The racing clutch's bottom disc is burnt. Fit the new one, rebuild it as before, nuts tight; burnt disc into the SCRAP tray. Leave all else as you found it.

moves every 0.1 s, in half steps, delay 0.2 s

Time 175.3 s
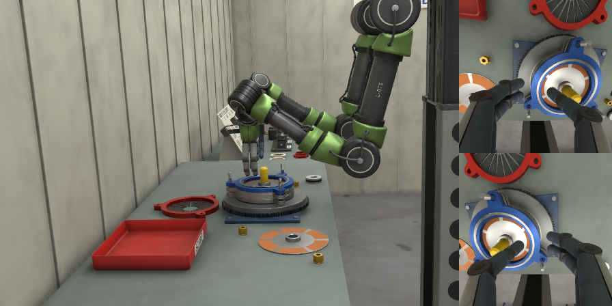C512 R518591677498600492514508599036t500473645i512526646m488526646e596577697 L512591634501600507514492599036t500527646i512474647m488474647e581577593

R523550492498500500500 L524550502
R516552495 L516550501
R508548497 L510548499
R504540500 L504540500
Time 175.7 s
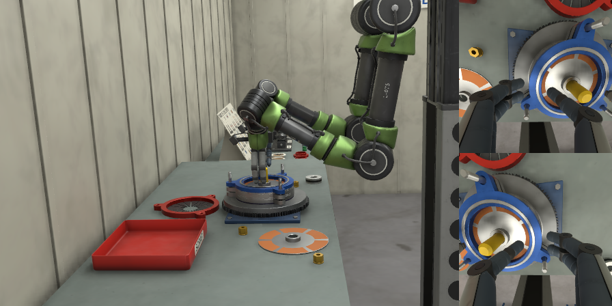C512 R523598675498600492514508599036t500473645i512526646m488526646e604578697 L517598634501600508514492599036t500527646i512474647m488474647e589578591

R502532500 L502534500
R502528500 L502528500
R502526500 L502526500
R502518500 L502518500
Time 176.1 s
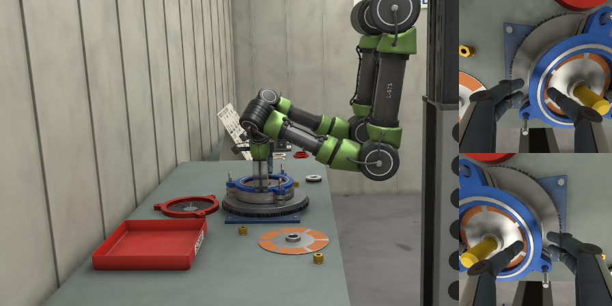C512 R523605675498600491514509599036t500473645i512526646m488526646e608579697 L517605634501600508514492599036t500527646i512474647m488474647e592579590

hold
Rt500500501
Lt500501500
hold
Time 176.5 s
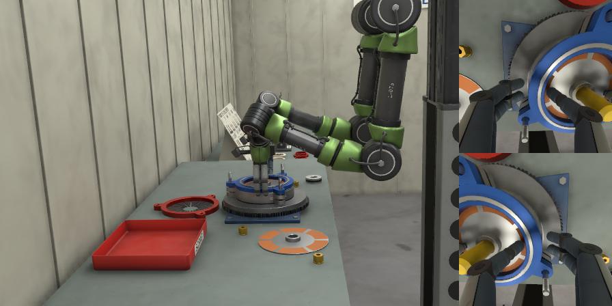C512 R523607675498600491514509599036t500473645i512526646m488526646e609579697 L517606634501600509514491599036t500526645i512474647m488474647e593579590

Rt500499501
Rt500503501i500497501m500497501 Lt500497501i500504500m500505500
Rt500504500i500496500m500496500 Li500505500
Ri500495500m500495500 Lt500496501i500505500m500506500
R502508502t500505500i500495500m500495500 Lt500495500i500505500m500506500
Ri500495500m500495500 Lt500495500i500505500m500506500
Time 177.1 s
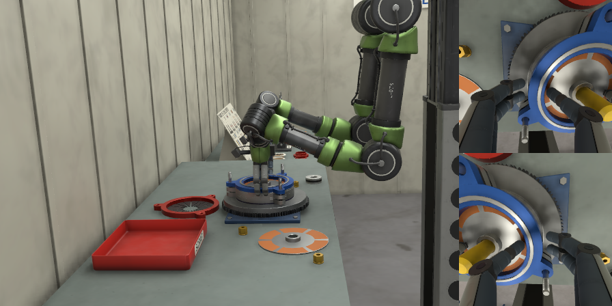C512 R523606674498600490514510599033t500474645i512524647m488524647e609579697 L517606635501600510514490598032t500526645i512477647m488477647e593579590

Ri500495500m500495500 Lt500494500i500505500m500506500
Rt500505500i500495500m500495500 Li500505500m500503500
Rt500506500i500495500m500495500 Li500501500m500501500
Ri500500499m500499500 Lt500493499m500500499
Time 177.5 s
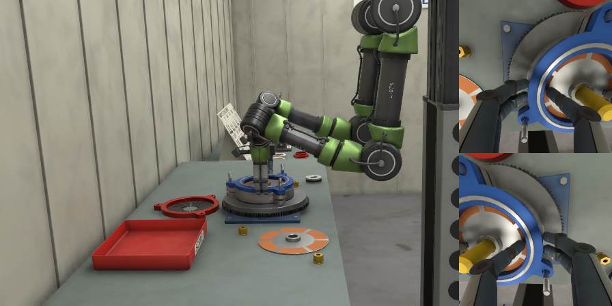C512 R523606674498599490514510599027t500475646i512518647m488518647e609579697 L517606635501600510514490598026t500525646i512482647m488483647e593579590

Ri500500499m500501500
Rt500507499
Lt500494500
Ri500501500
Rt500506499 Lt500494500
Lt500493500
Rt500506500m500499500 Lt500493499
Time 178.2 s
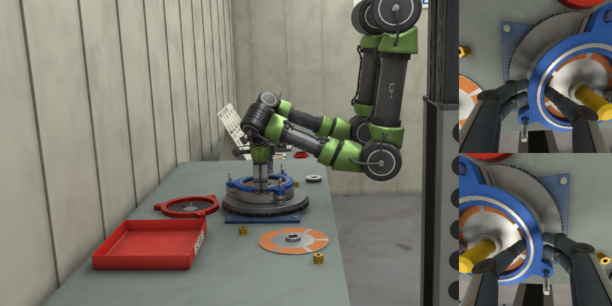C512 R523606674498599490514510599024t500478646i512519646m488518647e609579697 L517606635501599510514490598023t500522647i512482647m488482647e593579590

Rt500501499m500498499 Lt500492499
Rt500510497i500493498m500492497 Lt500492499
Rt500523490i500483494m500481493
Rt500534482i500474488m500473487 Lt500491497i500507498m500506498
Rt500534481i500475488m500473487 Lt500478490i500518493m500517494
Rt500533482m500474487 Lt500467481i500527487m500526488
Rt500532483 Lt500465479i500528486m500527487
